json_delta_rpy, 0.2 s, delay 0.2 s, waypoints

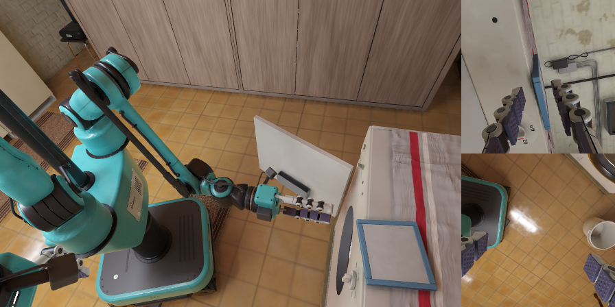R 248 -479 1104, 0 0 -100, 0 -100 0, 116. L 685 -292 882, 90 -43 1, 0 2 100, 37. Camera 520 -564 1500, -4 64 -77, 98 -13 -15

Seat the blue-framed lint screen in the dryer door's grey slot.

{"right": {"position": {"x": 0.2, "y": -0.1, "z": 0.0}, "rotation": {"roll": 0.1, "pitch": 0.0, "yaw": 0.1}}, "left": {"position": {"x": 3.0, "y": -9.2, "z": -3.5}, "rotation": {"roll": 0.6, "pitch": -1.1, "yaw": -1.5}}}
